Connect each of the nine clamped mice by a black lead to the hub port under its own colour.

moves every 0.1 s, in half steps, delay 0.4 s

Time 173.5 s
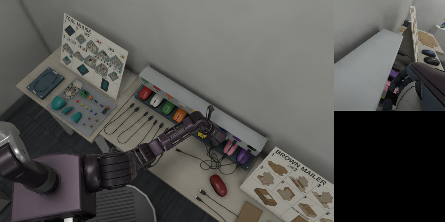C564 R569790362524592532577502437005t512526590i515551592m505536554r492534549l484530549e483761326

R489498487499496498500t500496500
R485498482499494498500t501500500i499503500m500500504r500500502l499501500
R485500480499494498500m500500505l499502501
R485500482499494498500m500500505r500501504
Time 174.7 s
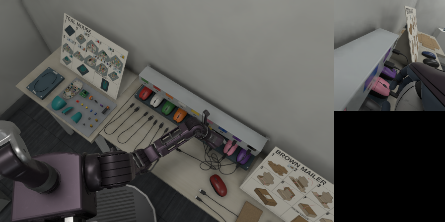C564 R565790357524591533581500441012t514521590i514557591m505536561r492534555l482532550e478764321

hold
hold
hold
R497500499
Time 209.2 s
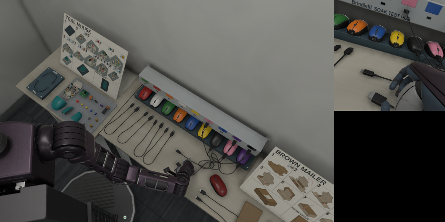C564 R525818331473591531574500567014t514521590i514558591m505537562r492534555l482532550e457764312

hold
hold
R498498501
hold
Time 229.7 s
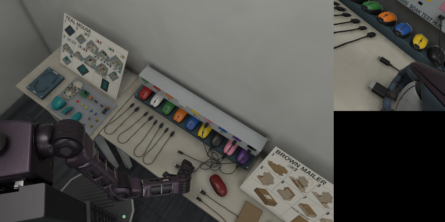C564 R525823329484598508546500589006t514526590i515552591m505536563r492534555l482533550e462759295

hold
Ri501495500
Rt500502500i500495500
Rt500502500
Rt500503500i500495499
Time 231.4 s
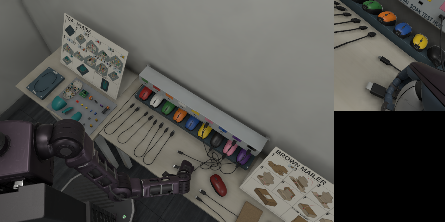C564 R525824329484598508546500589000t515535591i516543592m505536562r492534555l482533550e462759295

R499498503l500501499
Ri500497498r500501499l500501499
R498498501500500500500
Rm500500501
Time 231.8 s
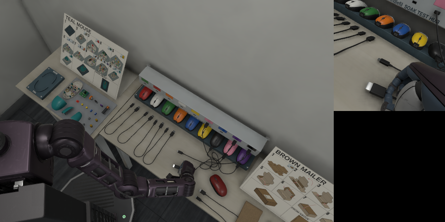C564 R525824329470594515546500589000t515535591i516542592m505537558r492534552l483533547e469755298

hold
hold
hold
R496498501
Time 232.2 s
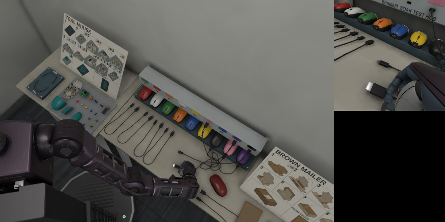C564 R525823329464591519546500589000t515535591i516542592m505537556r492534550l482534546e474753300

R496492501
R496480501e493496479
R501468502500504500500e490494465
R503456503500510500500e485494457
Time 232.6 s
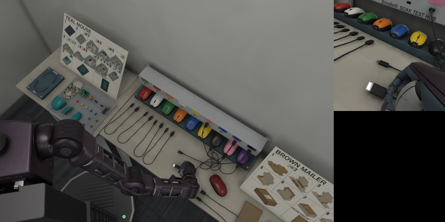C564 R525823329464591519546500589000t514535591i516542592m505536557r492534550l482534546e474753300

R512452509500524500500e477500459
R525452517501542502500e470506468
R536454523501560502500e467512480
R543454525501570502500e467514490
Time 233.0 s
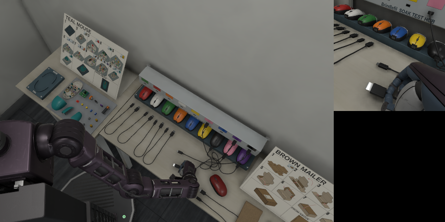C564 R525821329464591519546500589000t514535591i516542592m505536557r492534550l482534546e472753296

R543452527501574502500e468516499
R543452527501574504500e474518511
R544454529499574504500i501496498e479522524
R544454529499572504500t501505498e485524541
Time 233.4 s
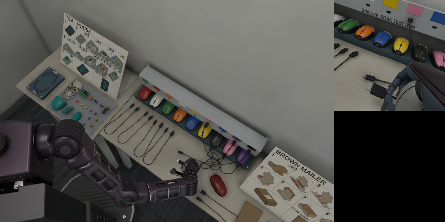C564 R529812332468591526566501575000t514535591i516542592m505536557r492534550l482534546e467753290

R544454529501574502500i501495497m500501499r499501499
R544454529501574502500t501506497l500500499
R544454529501574502500m500501498r499501498l500501499
R544456529501574504500
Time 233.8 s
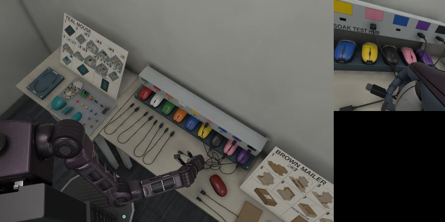C564 R538803337482591538593503537000t514535591i516542592m505536557r492534550l482534546e462757291

R547462530501572502500l500501499
R547470532501570502500m500500499e524494623
R545480533501560502500
R537490534501542502500
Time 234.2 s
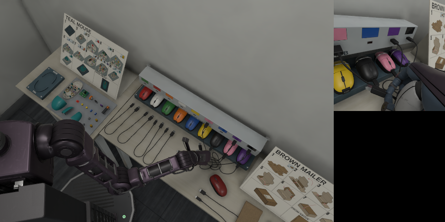C564 R548795342500590543599505491000t514535591i516542592m505537556r491535549l482534545e461761303

R531500534500524500500
R523508530500510500500t501505497
R517508524t501504498i501496498m500500501l501499500
R507504514m500499502r500500501l501499501
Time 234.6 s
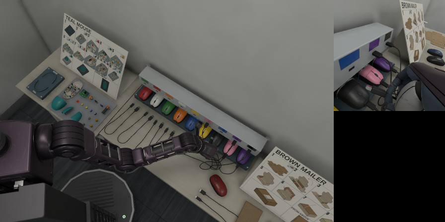C564 R557789348517590541586507449000t514535591i516542592m505538554r491535548l482535544e464761324

Rr500499502
hold
Rm500500501l500500501
hold
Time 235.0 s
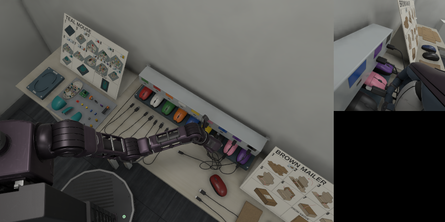C564 R563790353521590539580507440000t514535591i516542592m505538554r491535548l482535544e469758331

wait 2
R503500501496498501500
R509500501494496502500
R513500500492492503500
R513502500492492503500
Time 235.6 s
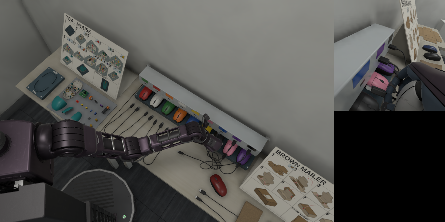C564 R563790354521590539580507440000t515535591i517542592m505537557r491535550l482534546e469757332

R509500501494492502500
R504500501494496502500
R502500499
hold
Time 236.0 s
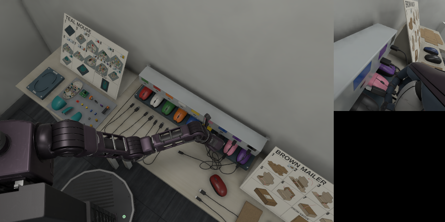C564 R565790354518591536582506443000t515535591i517542592m505537557r491535550l482534546e471756332

R498498501
hold
hold
R499498503500494500500
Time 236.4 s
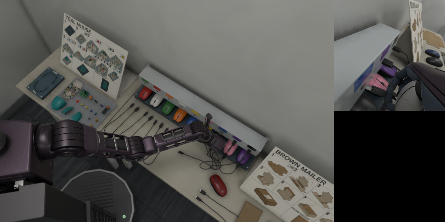C564 R566791354516593534583506445000t515535591i517542592m505537557r491535550l482534546e474755331

R501500504500490500500
R503500503
R501500504
R499500504
hold
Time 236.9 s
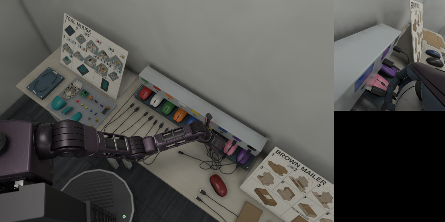C564 R566791354516593534584506446000t515535591i517542592m505537557r491535550l482534546e474755331

R499500503498500501500
R499500503496500501500
hold
R498500501496504501500
